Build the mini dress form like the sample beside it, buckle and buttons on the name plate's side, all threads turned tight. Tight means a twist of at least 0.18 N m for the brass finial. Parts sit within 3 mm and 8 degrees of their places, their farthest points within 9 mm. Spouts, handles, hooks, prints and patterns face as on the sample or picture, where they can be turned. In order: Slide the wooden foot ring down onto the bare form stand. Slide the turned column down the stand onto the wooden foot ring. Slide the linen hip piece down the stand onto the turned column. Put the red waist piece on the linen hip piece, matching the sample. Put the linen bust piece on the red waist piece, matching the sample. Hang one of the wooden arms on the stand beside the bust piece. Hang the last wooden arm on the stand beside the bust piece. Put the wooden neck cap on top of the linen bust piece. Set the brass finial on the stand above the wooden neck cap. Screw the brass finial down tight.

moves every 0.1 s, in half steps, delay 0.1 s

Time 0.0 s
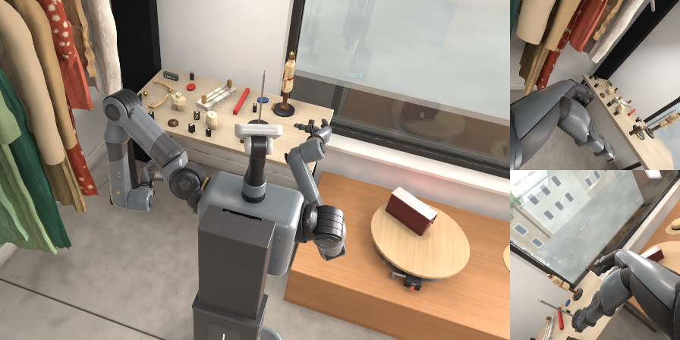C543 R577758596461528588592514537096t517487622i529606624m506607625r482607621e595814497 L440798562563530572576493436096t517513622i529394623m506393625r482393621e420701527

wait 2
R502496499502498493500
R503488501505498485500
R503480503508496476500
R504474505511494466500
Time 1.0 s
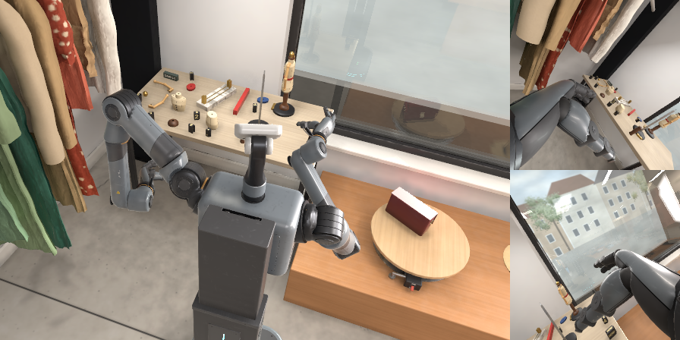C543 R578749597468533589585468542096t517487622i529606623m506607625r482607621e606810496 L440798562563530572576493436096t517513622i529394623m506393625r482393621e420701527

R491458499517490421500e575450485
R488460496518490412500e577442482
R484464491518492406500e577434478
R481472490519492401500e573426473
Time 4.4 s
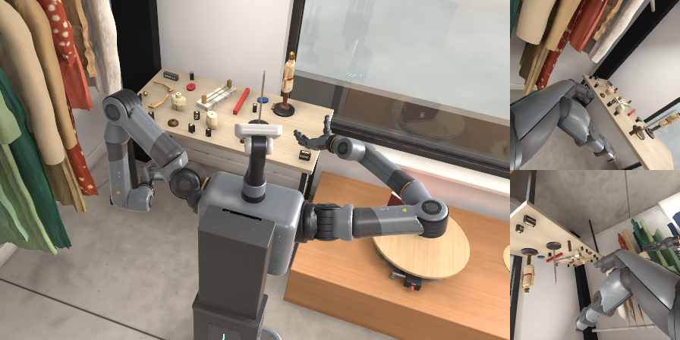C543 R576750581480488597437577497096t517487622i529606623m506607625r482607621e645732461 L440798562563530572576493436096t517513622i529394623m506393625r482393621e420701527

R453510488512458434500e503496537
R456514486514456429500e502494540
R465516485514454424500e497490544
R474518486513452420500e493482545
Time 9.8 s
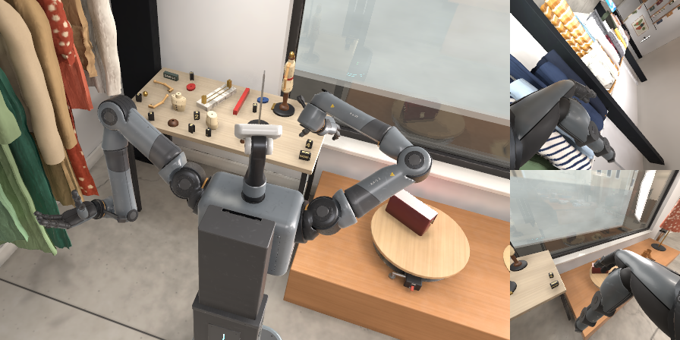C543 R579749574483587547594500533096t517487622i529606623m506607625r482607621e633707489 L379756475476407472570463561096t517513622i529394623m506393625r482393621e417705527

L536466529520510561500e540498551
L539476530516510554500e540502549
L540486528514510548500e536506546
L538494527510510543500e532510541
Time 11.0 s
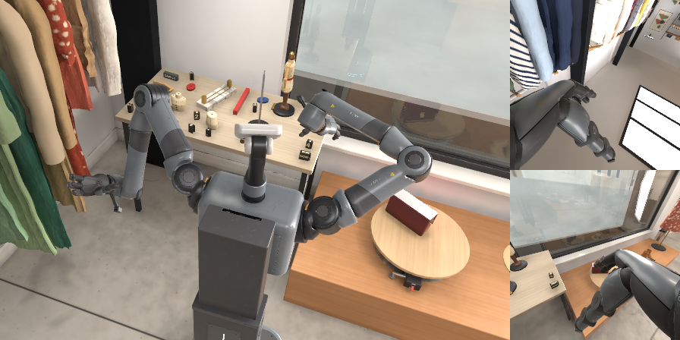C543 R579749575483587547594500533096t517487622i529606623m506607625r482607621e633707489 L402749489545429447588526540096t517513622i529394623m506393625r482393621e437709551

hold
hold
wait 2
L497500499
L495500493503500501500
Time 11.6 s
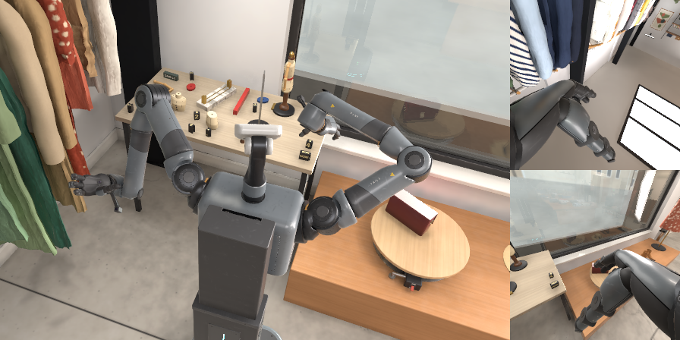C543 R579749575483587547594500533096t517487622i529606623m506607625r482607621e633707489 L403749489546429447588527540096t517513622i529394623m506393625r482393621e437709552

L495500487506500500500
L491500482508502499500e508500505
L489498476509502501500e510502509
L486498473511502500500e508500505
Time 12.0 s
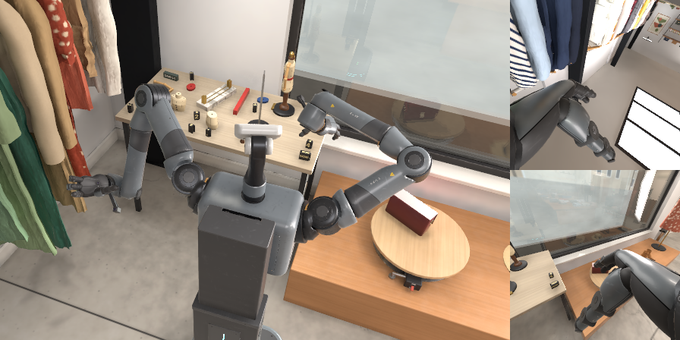C543 R579749574483587547594500533096t517487622i529606623m506607625r482607621e633707489 L401749486546431444588525541096t517513622i529394623m506393625r482393621e438709552

L483498470513502500500e510498505
L481498466515502501500e513498506
L480496463519504499500e515498505
L476496460521504499500e515496507
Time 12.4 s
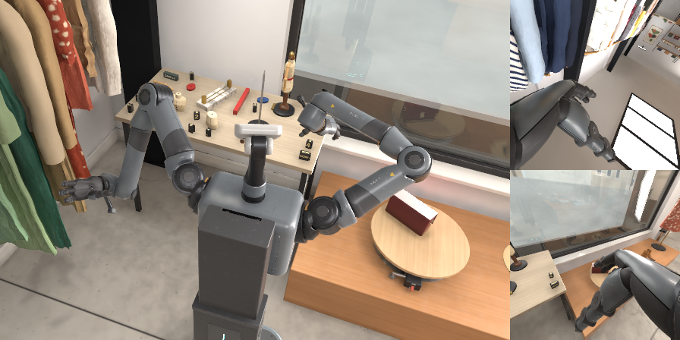C543 R579749575483587547594500533096t517487622i529606623m506607625r482607621e633707489 L398749480546437437588522542096t517513622i529394623m506393625r482393621e440709553

L474496459521506499500e515498507
L472496459523506498500e518498508
L469494458525508499500e521498509
L469492458527510498500e522496509
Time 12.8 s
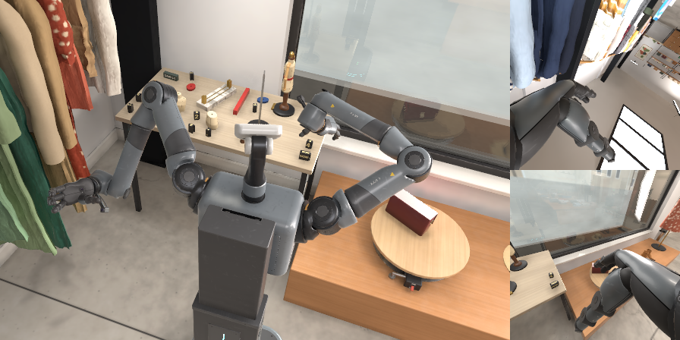C543 R579749575483587547594500533096t517487622i529606623m506607625r482607621e633707489 L392749470543447427589515542096t517513622i529394623m506393625r482393621e443709555

L468490461528510496500e524498508
L468490465530512495500e527498509
L468488467530514495500e527498509
L468488471532514494500e527500509
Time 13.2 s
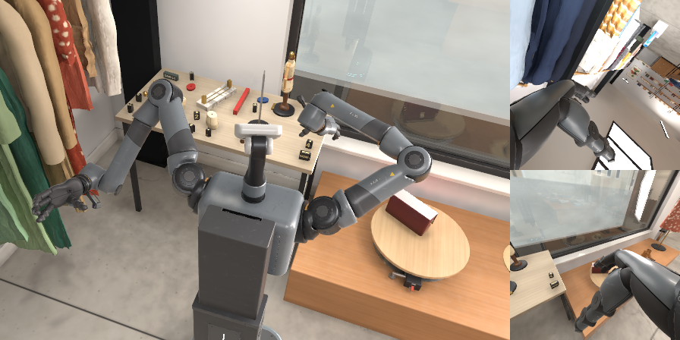C543 R579749574483587547594500533096t517487622i529606623m506607625r482607621e633707489 L385747461537463415592504538096t517513622i529394623m506393625r482393621e448709557

L470486477532516494500e531500510
L471484485534520494500e536500510
L474484493534520494500e534502511
L478484499536522493500e534504511
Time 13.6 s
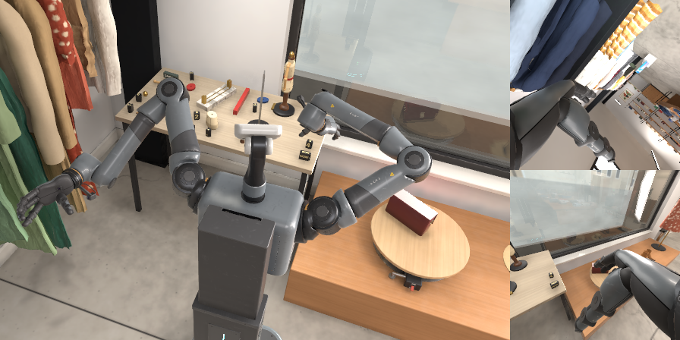C543 R579749575483587547594500533096t517487622i529606623m506607625r482607621e633707489 L378745455526484405596492527096t517513622i529394623m506393625r482393621e454709559

L482482509536524493500e536504510
L485482516535526491500e535504508
L489482521531528486500e527506509
L498484518522524479500e518512508
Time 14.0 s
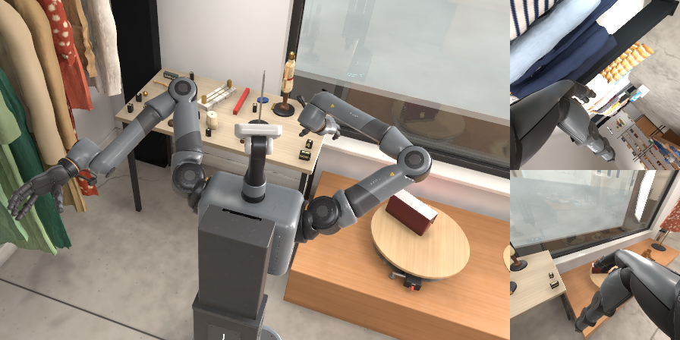C543 R579749575483587547594500533096t517487622i529606623m506607625r482607621e633707489 L373742456509509401598482507096t517513622i529394623m506393625r482393621e461709561

L510488509513516472500e507512508
L525500504504510460500e503510507
L530518519490522433500e510508505
L528536541471544400500e523504504
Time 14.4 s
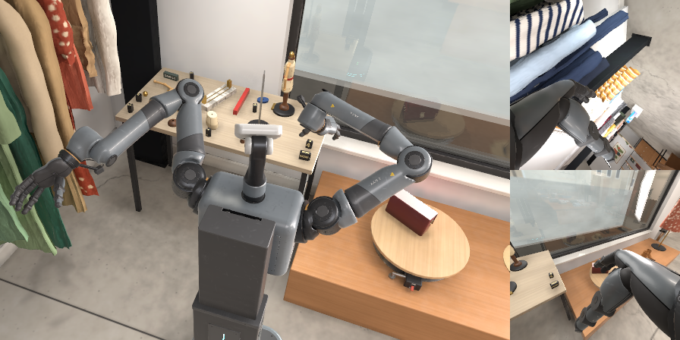C543 R579749575483587547594500533096t517487622i529606623m506607625r482607621e633707489 L375740459500520402591460492096t517513622i529394623m506393625r482393621e464712562

L529542555458562377500
L534536556454568370500
L541526547454566370500
L547514534454562372500
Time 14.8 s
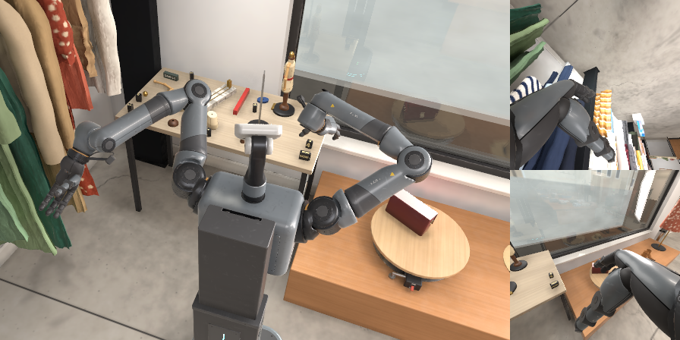C543 R579749575483587547594500533096t517487622i529606623m506607625r482607621e633707489 L381748469470506405523404487096t517513622i529394623m506393625r482393621e471712563

L552502525458556375500
L556490518459550379500e529500498
L558476513460542381500e529504498
L559464510462532386500e526504497
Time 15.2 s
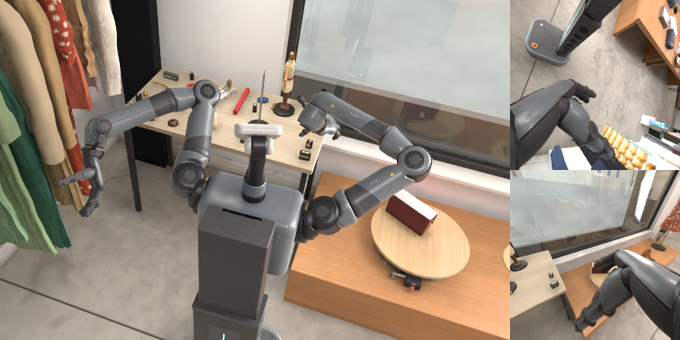C543 R579749574483587547594500533096t517487622i529606623m506607625r482607621e633707489 L391749476443522421437427525096t517513622i529394623m506393625r482393621e478711562

L558450506464522392500e526502497
L557440504464514398500
L556434507466506404500
L554428512467498412500
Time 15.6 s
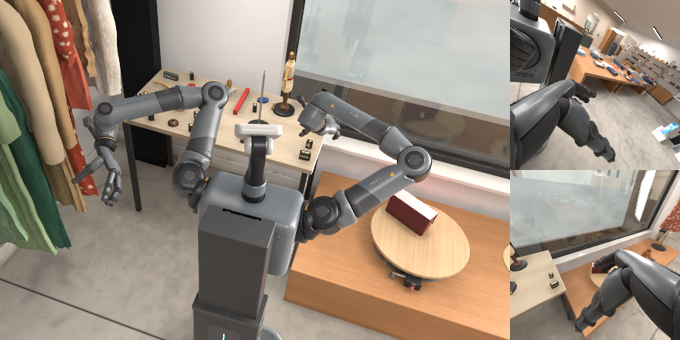C543 R579749575483587547594500533096t517487622i529606623m506607625r482607621e633707489 L405739477457544421413503549096t517513622i529394623m506393625r482393621e485711561

L551422515468492420500
L548420520472486429500
L546422526472480438500
L545426528475478445500e516504496
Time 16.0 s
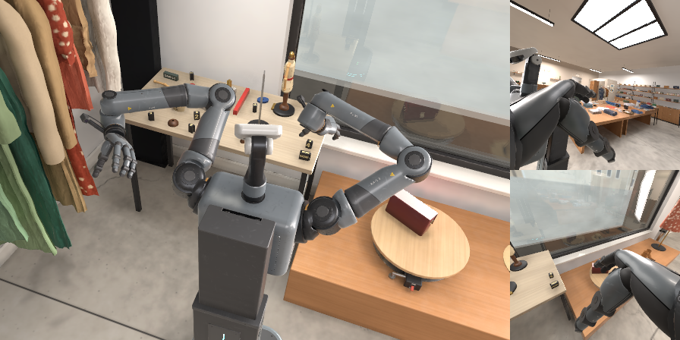C543 R579749575483587547594500533096t517487622i529606623m506607625r482607621e633707489 L418721481489542410431562537096t517513622i529394623m506393625r482393621e491712559

L542428531476476453500e517500494
L538434533479476461500e515500494
L536440534481476466500e513502495
L534448534483476472500e511502496
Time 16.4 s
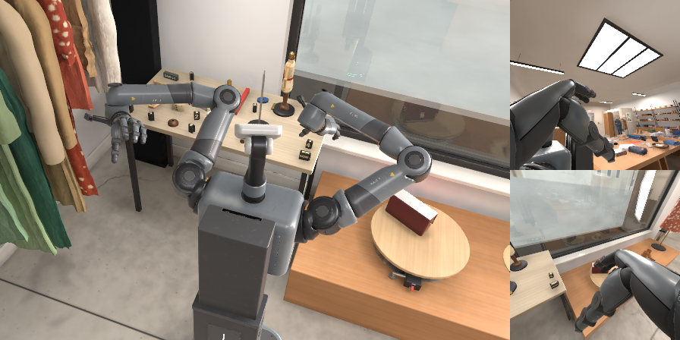C543 R579749575483587547594500533096t517487622i529606623m506607625r482607621e633707489 L429705487518525405453587513096t517513622i529394623m506393625r482393621e495712558

L530456534486478480500e511502496
L526462531488480485500e509502497
L525466527491482488500e507502497
L522474524492484490500e507502497
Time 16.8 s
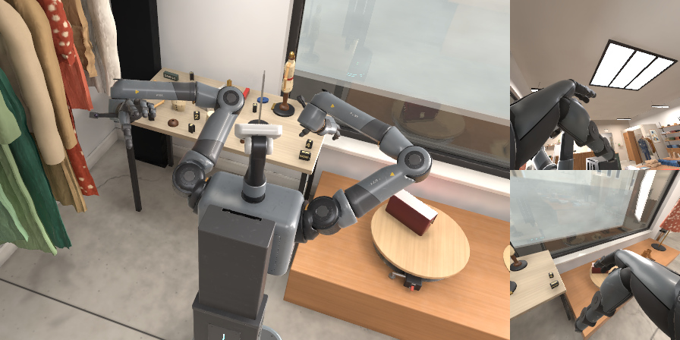C543 R579749575483587547594500533096t517487622i529606623m506607625r482607621e633707489 L436694495537510408467594497096t517513622i529394623m506393625r482393621e498712557

L516480520493488494500e506500498
L511486513496490495500e502500499
L507492508497494497500e502500499
L503496503
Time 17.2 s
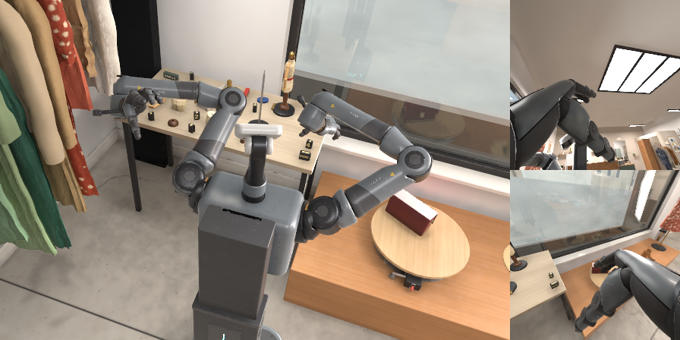C543 R579749575483587547594500533096t517487622i529606623m506607625r482607621e633707489 L441689500547504412473596490096t517513622i529394623m506393625r482393621e500713557

hold
L500500500
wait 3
L499500496502496499500
L499502492503492501500
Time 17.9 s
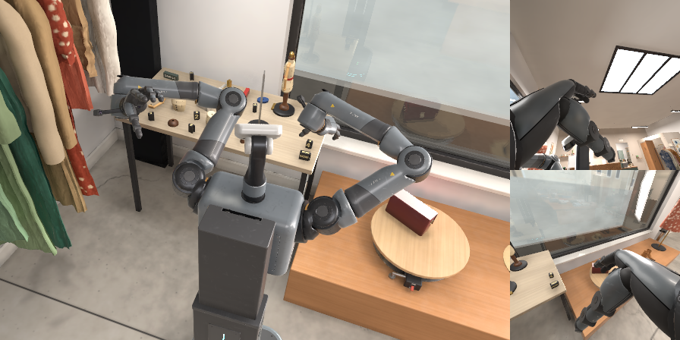C543 R579749575483587547594500533096t517487622i529606623m506607625r482607621e633707489 L441688500547503412473596489096t517513622i529394623m506393625r482393621e500713557

L500504487504490500500e480502510
L499506481507486502500e473504514
L500508477510482503500e461504517
L501508474510478505500e453502517
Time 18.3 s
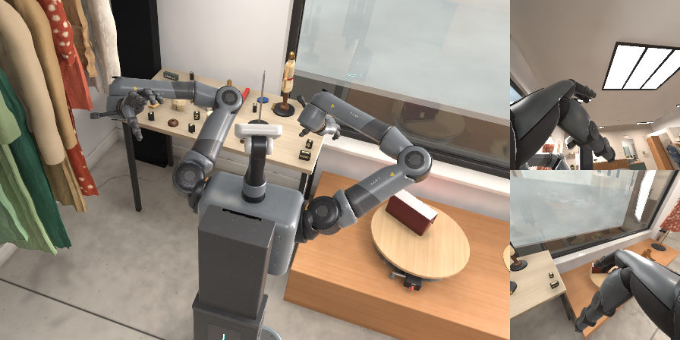C543 R579749575483587547594500533096t517487622i529606623m506607625r482607621e633707489 L441689498554506416473596490096t517513622i529394623m506393625r482393621e495713559

L506508470510472505500e445504518
L509508467513468506500e437506519
L513510465514466510500e428508518
L519510465514464514500e420510515
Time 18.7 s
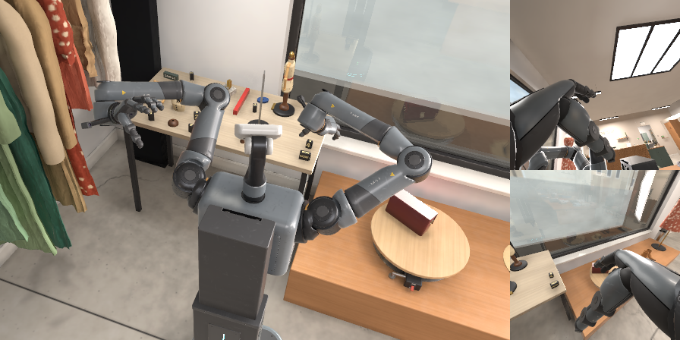C543 R579749575483587547594500534096t517487622i529606623m506607625r482607621e633707489 L443691492570515430471595492096t517513622i529394623m506393625r482393621e483714562

L523510466513460517500e414512511
L530508467511458519500e410514504
L536506472509456524500e405516497
L540506476507456530500e400518488
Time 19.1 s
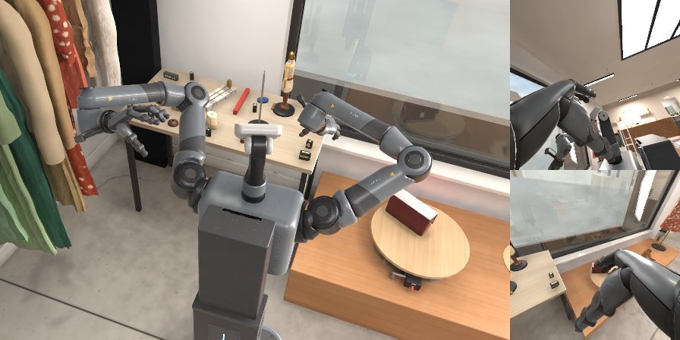C543 R579749575483587547594501534096t517487622i529606623m506607625r482607621e633707489 L449694486584531456461592491096t517513622i529394623m506393625r482393621e465716565

L544504481505456530500e399518480
L549504488502456533500e399518469
L551504494497454537500e400516460
L551502500493456539500e402514449
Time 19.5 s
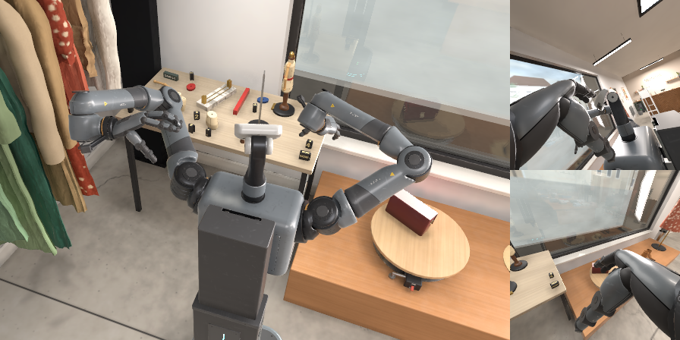C543 R579749575483587547594500534096t517487622i529606623m506607625r482607621e633707489 L459696483584553486445581478096t517513622i529394623m506393625r482393621e443720560

L552500508489458538500e411512444
L551502515484458538500e415510433
L548502520480460539500e422504422
L547502527474462540500e431502419
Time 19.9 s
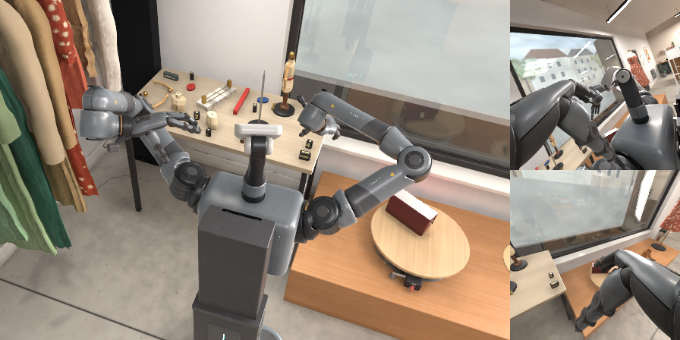C543 R579749574483587547594500534096t517487622i529606623m506607625r482607621e633707489 L470697486565576506436559451096t517513622i529394623m506393625r482393621e422722547

L551504541460466543500e442502419
L555510556445470546500e454500423
L553514568435474543500e466494427
L546516572430478537500e477490432
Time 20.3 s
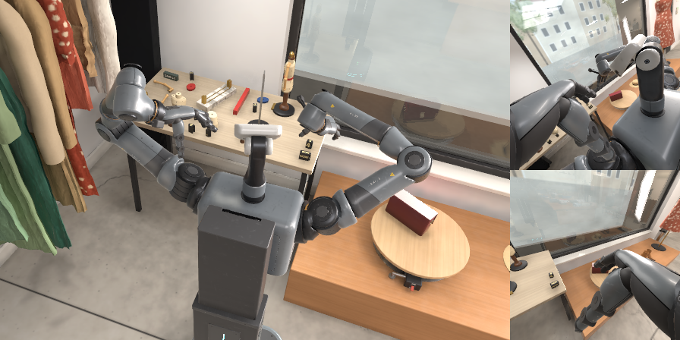C543 R579749574483587547594500534096t517487622i529606623m506607625r482607621e633707489 L480699494535593493439517423096t517513622i529394623m506393625r482393621e409723529

L537516571429478528500e484484435
L528514571432476519500
L522516571437474513500
L515516569440474510500e501476446
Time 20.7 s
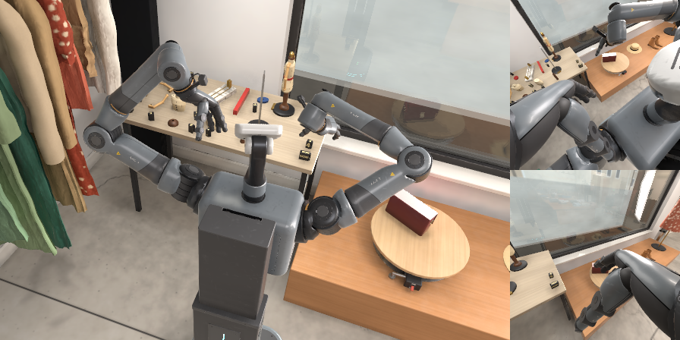C543 R579749575483587547594500533096t517487622i529606623m506607625r482607621e633707489 L488703509520584449455461420096t517513622i529394623m506393625r482393621e405719515

L508516567445474506500e506472447
L504516563451474501500e507476457
L500518558459474498500e510476464
L496516553465476498500e511478466
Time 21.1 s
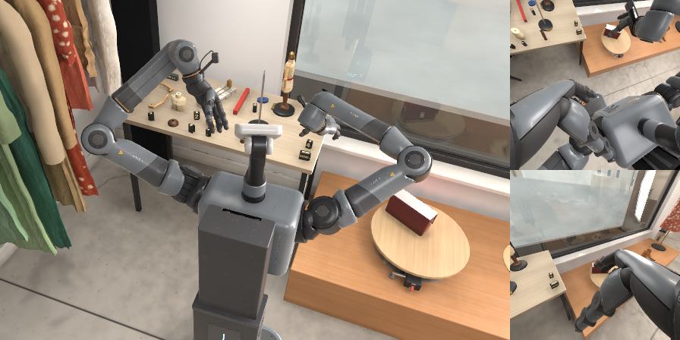C543 R579749575483587547594500533096t517487622i529606623m506607625r482607621e633707489 L490706522530556423472428437096t517513622i529394623m506393625r482393621e406714504

L493514545470478499500e513478472
L492514537476482498500e512482476
L493512528482486498500e510486481
L495508521489488498500e507490489
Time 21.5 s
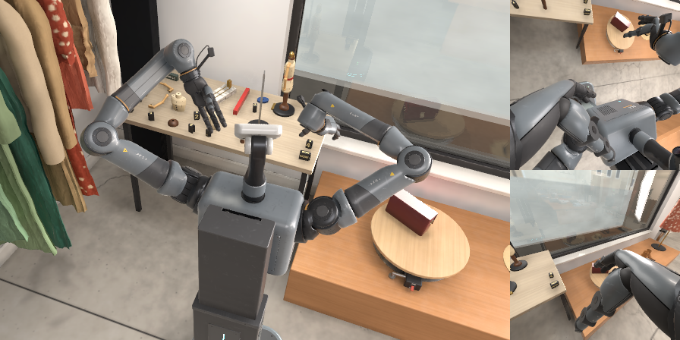C543 R579749575483587547594500533096t517487622i529606623m506607625r482607621e633707489 L489709532544536418479415452096t517513622i529394623m506393625r482393621e409709498

L496504512493492498500e504494492
L498502505e503496497
hold
hold
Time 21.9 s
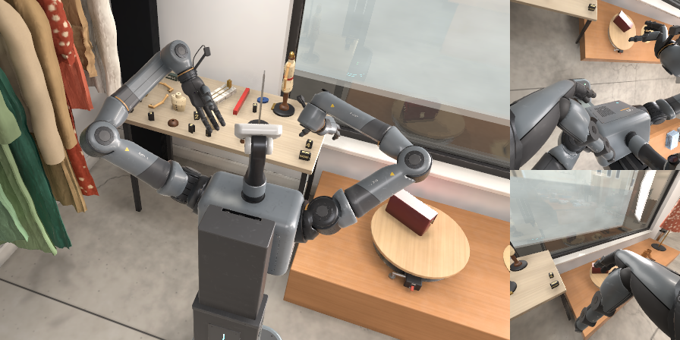C543 R579749575483587547594500533096t517487622i529606623m506607625r482607621e633707489 L488710535549530418481412456096t517513622i529394623m506393625r482393621e410708496

hold
hold
L498506501499498503500e497506503
L497514503500494506500e492512507
L495522508501492508500e487518511
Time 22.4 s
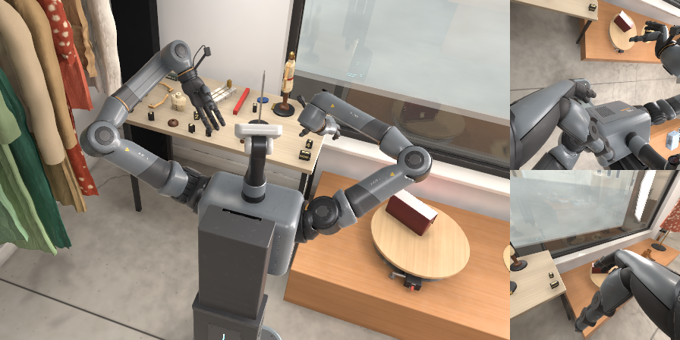C543 R579749574483587547594500533096t517487622i529606623m506607625r482607621e633707489 L488711536549531419482412456096t517513622i529394623m506393625r482393621e410708497

L496532512502490512500e485522516
L497542516502488516500e485526523
L501548519503486518500e483530528
L506554521506484521500e484532536
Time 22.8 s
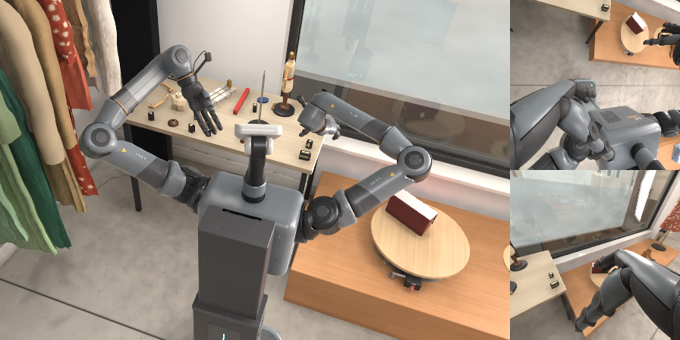C543 R579749574483587547594500534096t517487622i529606623m506607625r482607621e633707489 L487718538552536423493411454096t517513622i529394623m506393625r482393621e407713500

L512560526509482524500e486532544
L517564528512480526500e493530550
L525564531517480528500e499524556
L532562533521480528500e506516562
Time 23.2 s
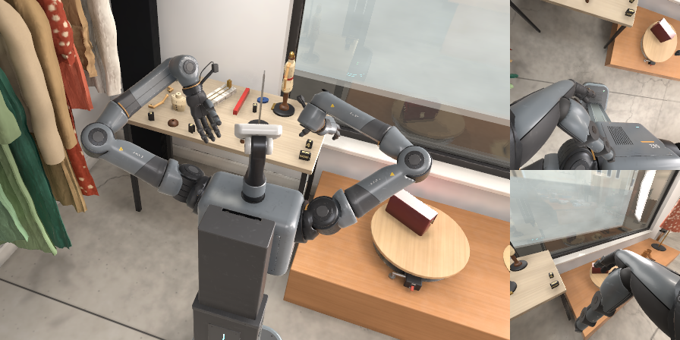C543 R579749575483587547594500533096t517487622i529606623m506607625r482607621e633707489 L489731544555549432514415450096t517513622i529394623m506393625r482393621e404720509

L539560535526480529500
L542554538532480529500
L544548537538480527500e527490560
L544538539543482523500e532476550
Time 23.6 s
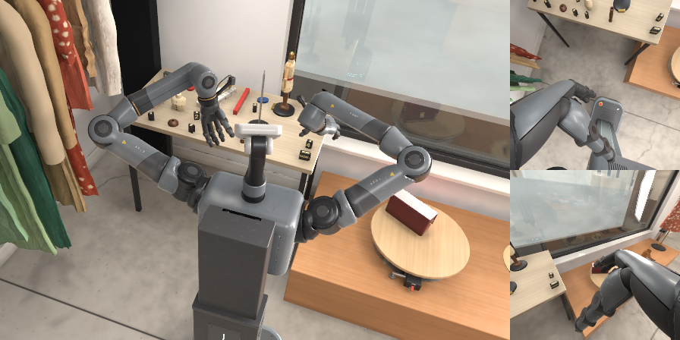C543 R579749575483587547594500533096t517487622i529606623m506607625r482607621e633707489 L496745553551571452539431440096t517513622i529394623m506393625r482393621e407722524

L544528537546482519500e536470544
L541520536548484514500e539466537
L539510537549486512500e539462530
L536500534548488508500e539460524
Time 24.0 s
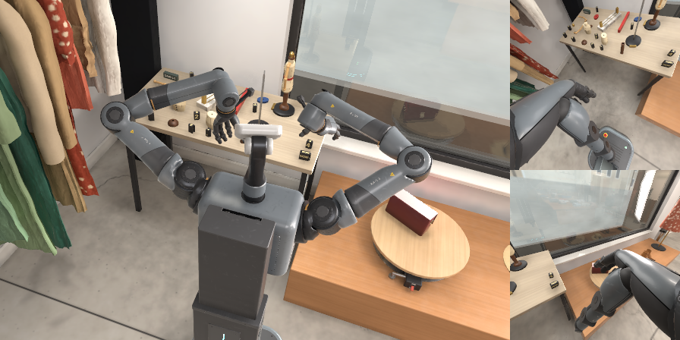C543 R579749575483587547594500533096t517487622i529606623m506607625r482607621e633707489 L506752563543589484556460428096t517513622i529394623m506393625r482393621e415716534

L532494529544492505500e536462516
L528490524539494502500e533464509
L524490519532496501500e529466504
L518490515528498500500e523472500
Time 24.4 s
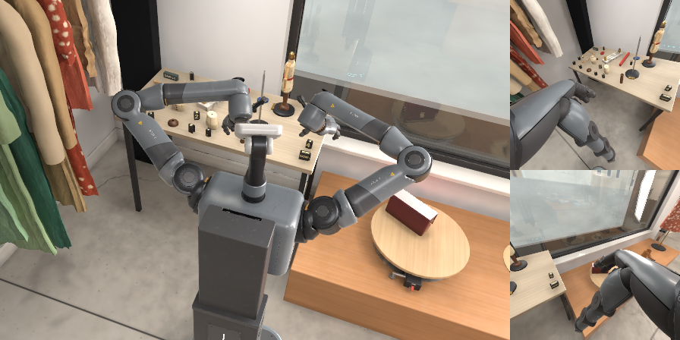C543 R579749575483587547594500533096t517487622i529606623m506607625r482607621e633707489 L513751571539591517562488423096t517513622i529394623m506393625r482393621e423708538

L512490510521498499500e517482500
L507494506513498500500e511490500
L503496503
hold
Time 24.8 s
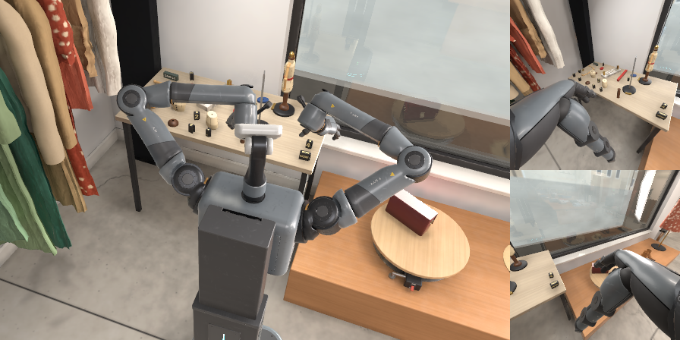C543 R579749574483587547594500533096t517487622i529606623m506607625r482607621e633707489 L516749574539587532564500423096t517513622i529394623m506393625r482393621e427703538

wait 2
Lm500503500
Lm500519498r501513502
Lm500547484r504545493
Li500501500m500555461r505560469
